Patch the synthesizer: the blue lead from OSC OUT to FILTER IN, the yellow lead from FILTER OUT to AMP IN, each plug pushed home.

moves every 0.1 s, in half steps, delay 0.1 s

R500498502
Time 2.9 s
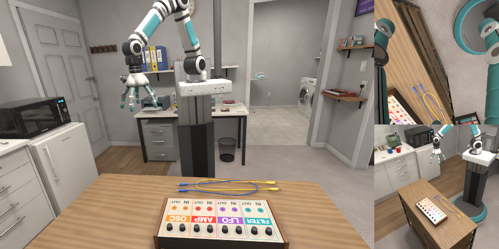C520 R439547464500600500599500511158t500410647i585472647m553573647r447573647l415472647e491424527

B501504500
B504513500
B508525500
B512537500
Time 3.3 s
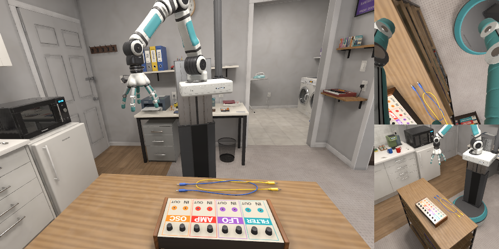C520 R443547464501600500599499511158t500410647i585472647m553573647r447573647l415472647e497424526

B515547500
B518553500
B519557500
B519558499
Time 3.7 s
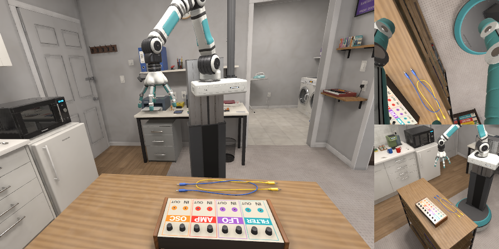C520 R465547459500600500599500511158t500410647i585472647m553573647r447573647l415472647e514424523

B517555499
B516550500
B514542500
B510532500
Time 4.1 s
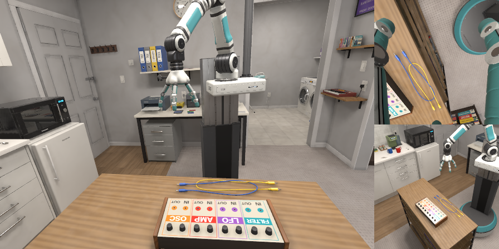C520 R490547454500600500599500511158t500410647i585472647m553573647r447573647l415472647e539424517

B506521500
B503509500
hold
hold
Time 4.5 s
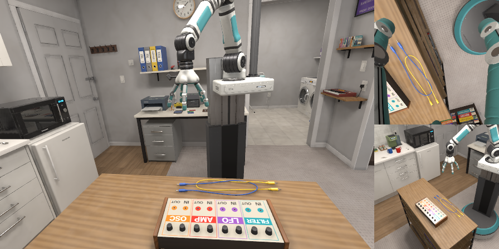C520 R498547452500600500599500511158t500410647i585472647m553573647r447573647l415472647e549424515

hold
hold
hold
hold
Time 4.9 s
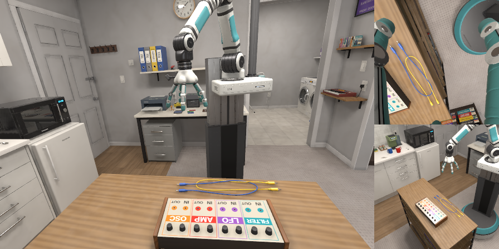C520 R497547452500600500599500511158t500410647i585472647m553573647r447573647l415472647e549424515

hold
hold
R500502502
R500512502e500514500
R500528502e500530500
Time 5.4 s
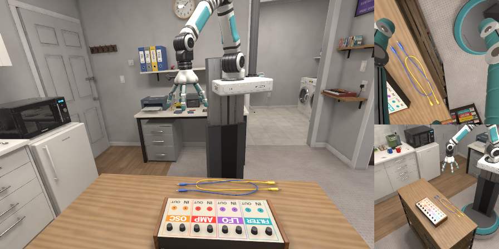C520 R497548452500600500599500511158t500410647i585472647m553573647r447573647l415472647e549424515

R500540502e500540498
R500550502e495542495
R500546502e497542496
R500540500e500540500
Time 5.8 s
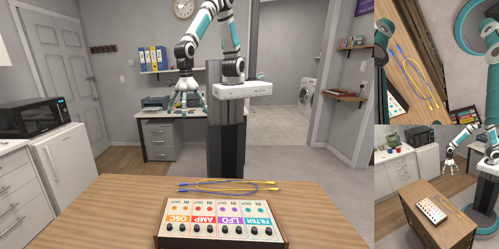C520 R497557452500600500599500511158t500410647i585472647m553573647r447573647l415472647e548432514

R500536502e502540502
R500538502e500540502
R500538502e500540500
R500536502e500540500
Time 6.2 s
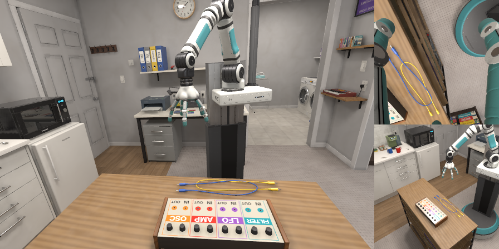C520 R497566452500600500599500511158t500410647i585472647m553573647r447573647l415472647e548441514

R500528502e505538505
R500514502e505526507
hold
hold
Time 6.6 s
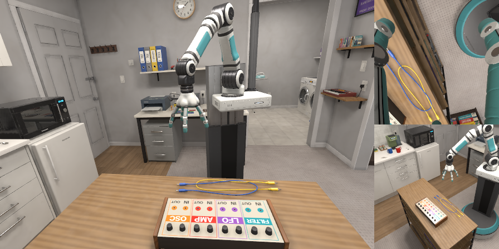C520 R497572452500600500599500511158t500410647i585472647m553573647r447573647l415472647e549449515

hold
hold
hold
Ri503499499l497499499
Ri511497495l489497495
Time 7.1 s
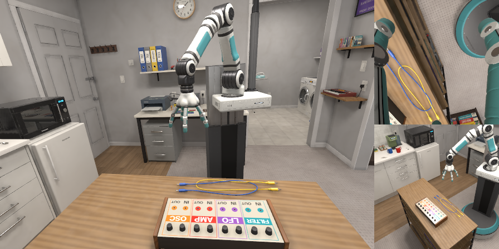C520 R497572452500600500599500511158t500410647i586472647m553573647r447573647l414472647e549449515

Ri514496493l486496493
Ri522493485l478493485
hold
Ri512496490l488496490
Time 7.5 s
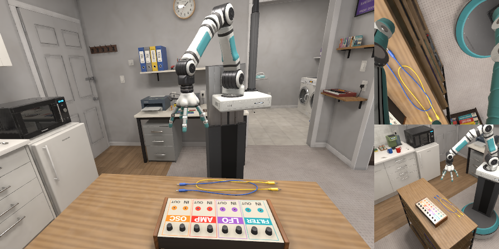C520 R497572452500600500599500511158t500410647i604467637m553573647r447573647l396467637e549449515

Ri506498495l494498495
hold
Rt500501500
R499506490500520500500t500504500m498497500r502497500
R497514474500548500500t500507500m496494500r504494500
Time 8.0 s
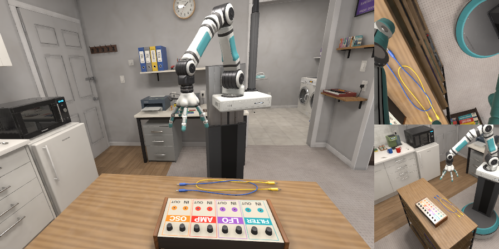C520 R497572452500600500600500508158t500411647i613464629m553573647r447573647l387464629e548449514

R496518468500562500500t500510500m494492500r506492500
R496520470500566500500t500510500m494491500r506491500
R496516472500566500500t500508500m494491500r506491500
R497514474498566500500t500506500m494491500r506491500
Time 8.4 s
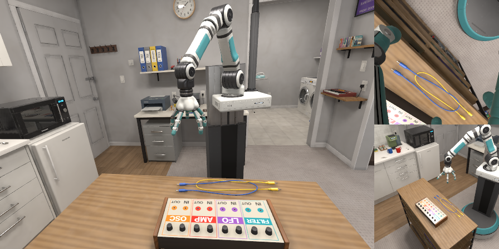C520 R496576445500600501592500462138t500423647i613464629m546562647r454562647l387464629e545452508

R497514476498566500500t500505500m493491500r507491500
R497514478500566500500t500506500m493491500r507491500
R497514480500566500500t500507500m493491500r507491500
R495512480500566500500t500508500m494491500r506491500
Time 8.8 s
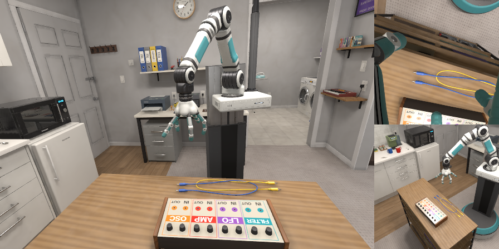C520 R495580440500600500562500421115t500430647i613464629m538552647r462552647l387464629e542455503

R497512480500566500500t500508500m493491500r507491500
R497512480500564500500t500508500m493491500r507491500
R497510480498564500500t500508500m493491500r507491500
R497510480498566500500t500508500m493491496r507491496
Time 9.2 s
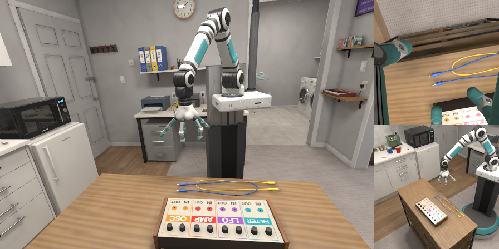C520 R494583435500600501522500402094t500439647i613464629m531542647r469542647l387464629e541457500

R498510482500566500500t500509500m493490492r507490492
R498512482500566500500t500510500m493491489r507491489
R498512482500566500500t500511498m494491489r506491489
R498510482500568500500t500511494m494492493r506492493
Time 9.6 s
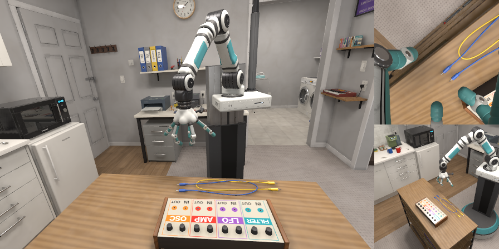C520 R494585430500600500472500404066t500450647i613464629m522530640r478530640l387464629e539460496

R496510482500568500500t500511491m494492497r506492497
R498510482500568500500t500510488m496494499
R498510482498568502500t500510491m497495499r503495499
R498510482498566502500t500510495m497496500r503496500
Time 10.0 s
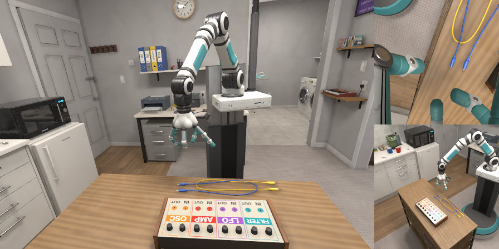C520 R493589425500600501423501436039t500466636i613464629m515520633r485520633l387464629e537463492

R498510482500566500500t500508499r502497500
R498512482500566500500t500507500
R498512482498566500500t500505500m499499500
R498512482498566500500t500502499m499499499r501499499
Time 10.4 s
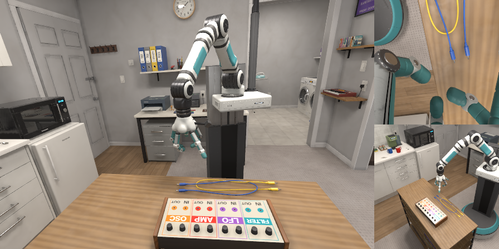C520 R492591421500600501403500476028t500475633i613464629m512517633r488517633l387464629e536466489

R497510480500564500500t500504498i498501502m498497498r502497498l502501502
R497510480500564500500t500502500i500499500m500499500r500499500l500499500
R497510480498566500500t500502499i499500500m499498499r501499499l501500500
R497512480498568500500t500500501i501500499m501501501r499501501l499500499
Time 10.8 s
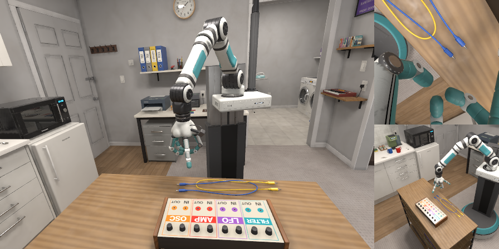C520 R491594416500600500403500526022t500480632i612464630m511515632r489515632l388464630e535470485

R497512478500566500500i501500499l499500499
R497514478500566500500
R497516478500566500500
R497516478500564500500
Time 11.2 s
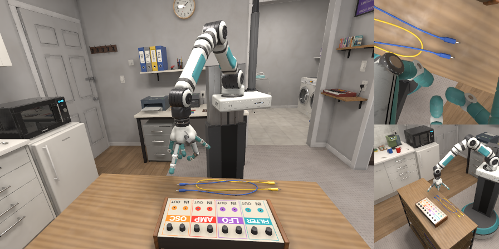C520 R491597411500600500429500570024t500480633i613463629m512516633r488516632l387463629e533474481

R497520478498564500500
R497524478498564502500
R497530478500558500500
R497538476500548500500
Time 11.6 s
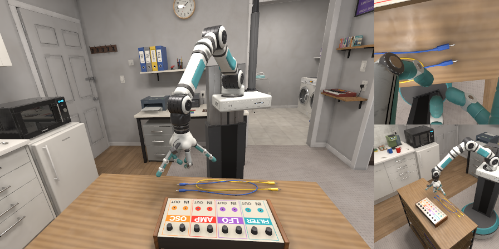C520 R490602406500600500471500596024t500480633i613463629m512516633r488516633l387463629e532480477

R498546482500530500500
R500546488
R501530494
R500510500498500502500
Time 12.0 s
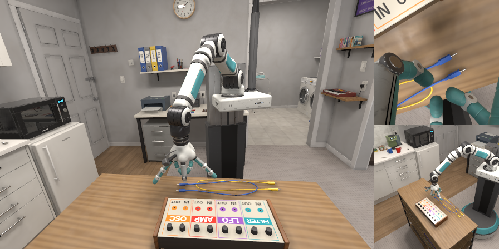C520 R489612401501600501495499600024t500480633i613463629m512516633r488516633l387463629e530488472

hold
R502498502
hold
R499510504
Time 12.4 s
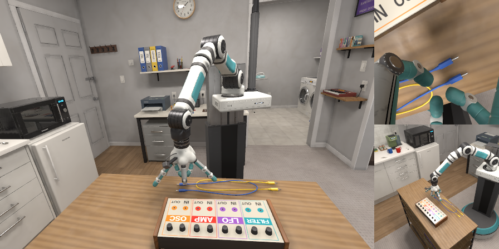C520 R489614401500600500495500600024t500480633i613463629m512516633r488516633l387463629e530489471

R495528509
R493538509
R493540509
R493542509
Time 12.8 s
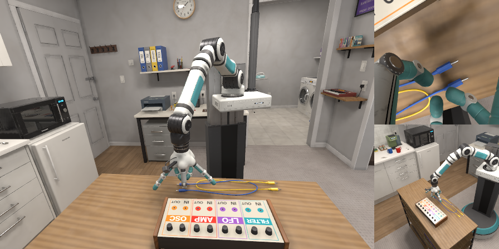C520 R488619402500600500495500600024t500480633i613463629m512516633r488516633l387463629e528492470

R495540507
R497534504
R499526504
R501514504
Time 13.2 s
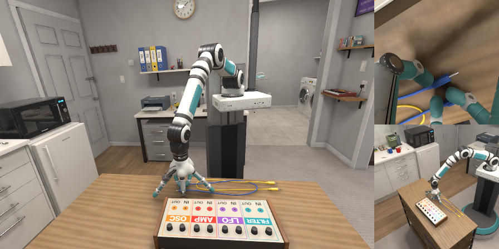C520 R487628403500600500495500600024t500480633i613463629m512516633r488516633l387463629e526498468

hold
R502498502
hold
hold
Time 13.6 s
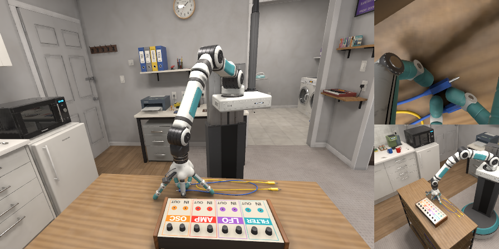C520 R487630403500600500495500600024t500480633i613463629m512516633r488516633l387463629e526499468

hold
hold
R503496504r500501500
hold
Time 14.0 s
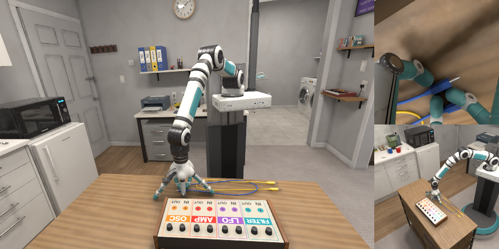C520 R487630403500600500495500600024t500480633i613463629m512516633r488516633l387463629e526499468

hold
hold
hold
Rt500504500m498497500r502497500
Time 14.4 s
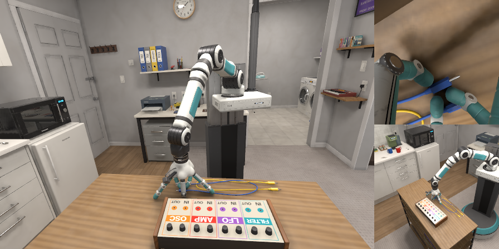C520 R487630403500600500495500600024t500480633i613463629m512516633r488517632l387463629e526499468

Rt500505500m497496500r503496500
Rt500505500m497496500r503496500
Rt500505500m497496500r503496500
Rt500505500m497496500r503496500
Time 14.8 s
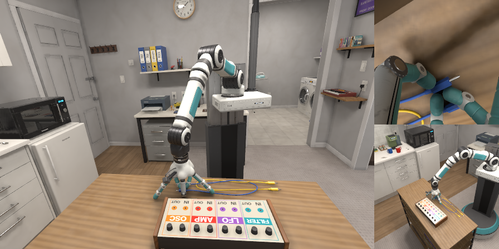C520 R487630403500600500495500600015t500485633i613463629m509513633r491513633l387463629e526499468

Rt500505500m497496500r503496500
Rt500499500m500500499r503496500
Rt500504497i499500501m497496497r502497498l501500501
Rt500510491i495502505m494492492r505493493l505502505
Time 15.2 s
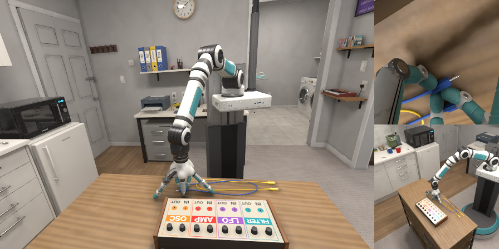C520 R487630403500600500495500600010t500486634i613463629m508511634r493510634l387463629e526499468

Rt500516487i494502505m491488489r507490489l506502505
Rt500516486i494502505m491487488r508489488l506502505
Rt500515488i494502505l506502505
Rt500513490i494502505m493489490r506490491l506502505
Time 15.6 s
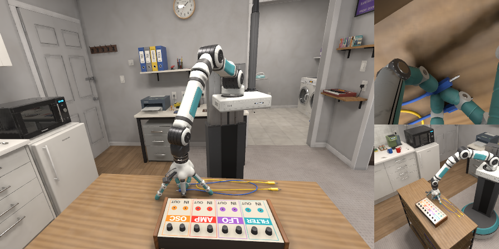C520 R487630403500600500495500600007t500489632i607466634m507510633r494510632l393465634e526499468

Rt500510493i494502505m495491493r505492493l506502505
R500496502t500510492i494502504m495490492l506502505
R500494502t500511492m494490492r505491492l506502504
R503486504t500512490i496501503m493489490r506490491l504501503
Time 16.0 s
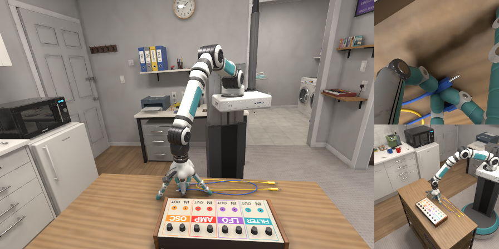C520 R487630403500600500495500600007t500489632i602467638m507510633r494510632l397467638e526499468

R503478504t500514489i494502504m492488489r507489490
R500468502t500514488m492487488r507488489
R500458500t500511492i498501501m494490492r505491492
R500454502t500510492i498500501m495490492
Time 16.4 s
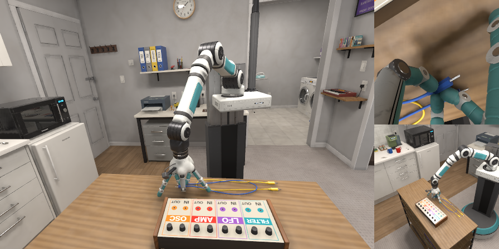C520 R487623403500600500495500600007t500489632i596469642m507510633r494510632l400468640e527494470

R502458502i498500501
R502472502500500498500
R500488502
hold
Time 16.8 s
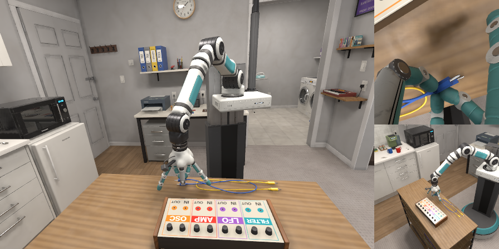C520 R487617403501600500495500600007t500489632i595469643m507510633r494510632l400468640e528491472

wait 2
R502496502
hold
Ri505499496r496505499l495498496
Ri506498496
Ri507498495
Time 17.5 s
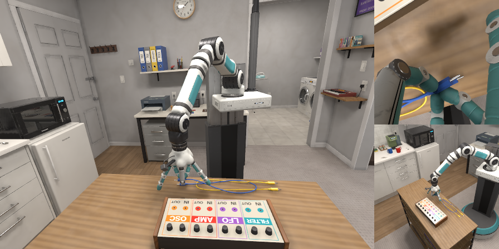C520 R487617403501600500495500600008t500490632i596469642m506511633r492512632l399467639e528491472

Rt500509493i508497494m496489492r493510507l495499496
Ri507498494r493510506
Ri507498494r493510506l495499496
Ri508498493r493510505l495498496
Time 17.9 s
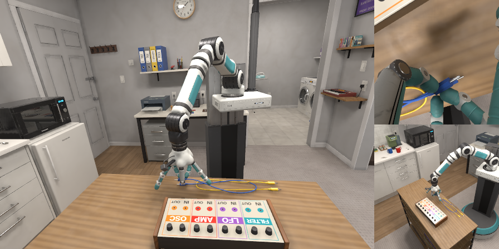C520 R487617403501600500495500600015t500490632i604466636m506511633r486520636l398467638e528491472

Rr492510504
Rr492511504l495498496
Rr492511503l495498496
Rr492511502l495499496
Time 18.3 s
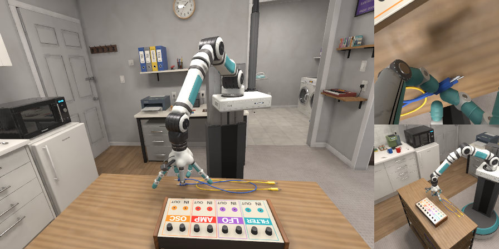C520 R487617403501600500495500600024t500490632i611464630m506511633r478531641l393465635e528491472

Rr492511502l495499496
hold
Rr494507502l496498495
Rr496505502l496498495
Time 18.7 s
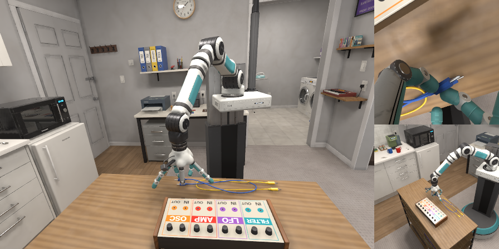C520 R487617403501600500495500600035t500490632i612464629m506511633r469544644l389464631e528491472

Rr491512500
Rr491512499l495499495
Rr491512499
Rr491512498
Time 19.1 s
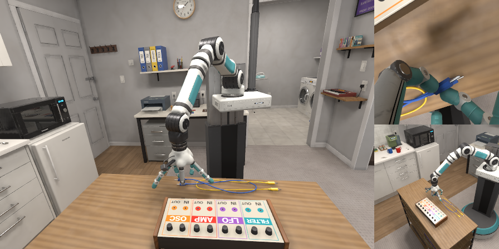C520 R487617403501600500495500600044t500490632i612464629m506511633r460555645l388464630e528491472

Rr491512497l496498495
Rr491512496l496498495
Rr492512495
Rr492511495
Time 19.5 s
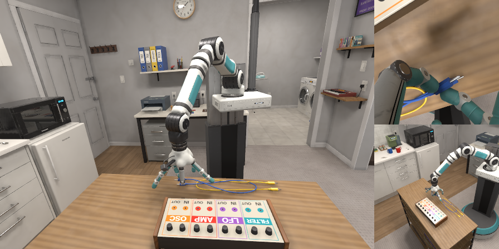C520 R487617403501600500495500600055t500491632i612464629m506512633r450569643l386463628e528491472

hold
hold
hold
hold
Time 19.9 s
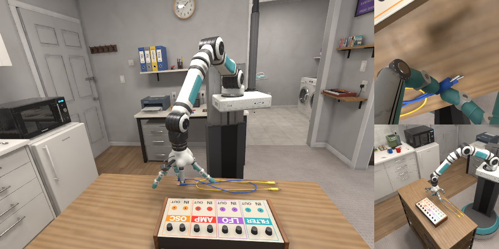C520 R487617403501600500495500600064t500492631i612464629m507512633r442579638l386463628e528491472

hold
hold
R512478496500494500500r497504498
R523460489498484502500
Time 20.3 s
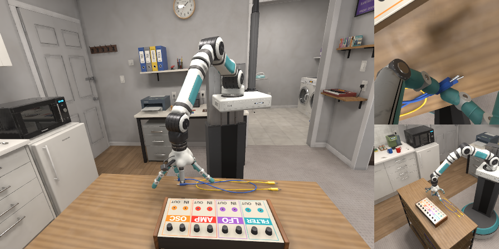C520 R487617403501600500495500600064t500492631i612464629m507512633r442580638l386463628e528491472

R528458486498464502500r497504498
R529468488498446502500r497504498
R525478489498438502500
R523482491496436503500r497504498
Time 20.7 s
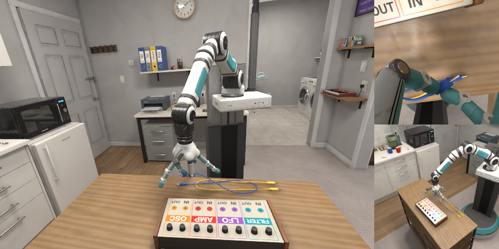C520 R493609400499600498464501593068t500492631i612464629m507512633r439585636l386463628e532485472

R525486491496436503500
R525488489498436502500
R523490489498436502500
R523492489496436503500
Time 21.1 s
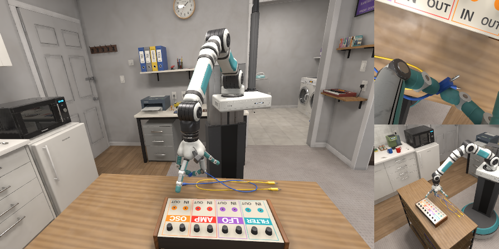C520 R498607397499600496423501564070t500492631i612464629m507512633r436588634l386463628e535483473

R523494491497436504500
R523498491497434506500
R521498489497436506500
R521496491499438504500
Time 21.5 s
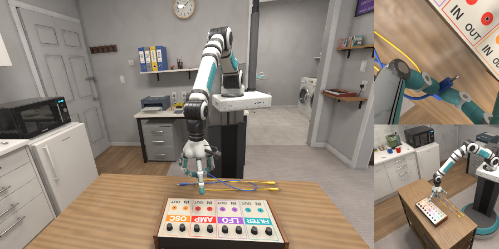C520 R503606394497600492401498513070t500492631i612464629m507512633r436588634l386463628e538481472

R521498491499436504500
R521498491499436506500
R521498491497436508500
R521498491497436506500
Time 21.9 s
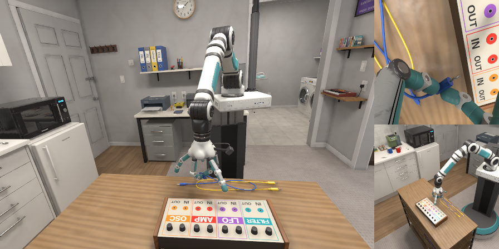C520 R508606391497599490407494465070t500492631i612464629m507512633r436588634l386463628e541480472

R519498491499438506500
R519498491499438508500
R519498491497436508500
R521498491497434508500
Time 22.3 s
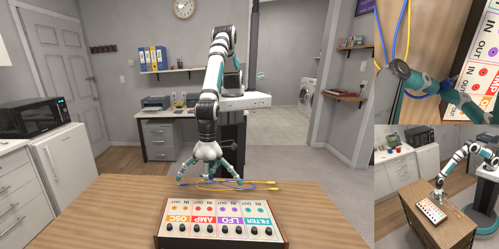C520 R512606389497599488430489429070t500492631i612464629m507512633r436588634l386463628e542480472

R521498491499436510500
R521498491499438510500
R521498491497438510500
R521498491497438510500
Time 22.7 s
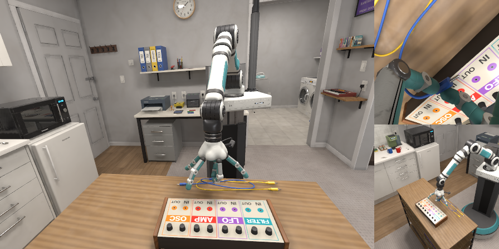C520 R516606387496599485473484405070t500492631i612464629m507512633r436588634l386463628e544480471

R521498489499436510500
R521498489499434510500
R521498489498434512500
R523498489498436512500
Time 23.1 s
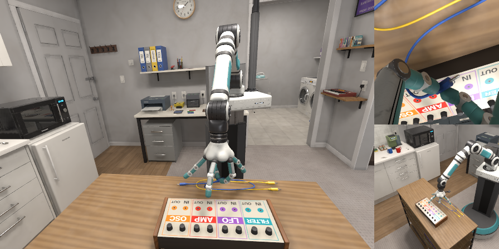C520 R521606384497598482523483404070t500492631i612464629m507512633r436588634l386463628e547479471

R525498491498438512500
R525498489498438512500
R525500489500438512500
R527502488500438514500
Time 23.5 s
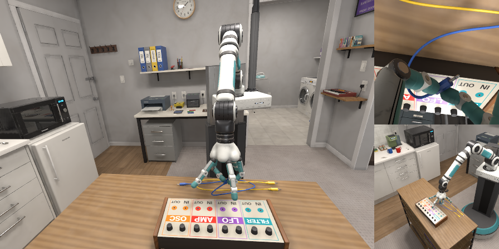C520 R526606381497598479567486427070t500492631i612464629m507512633r436588634l386463628e549479470

R528506486498438514500
R530508484498440512500
R530514484497460508500
R524518487499484504500
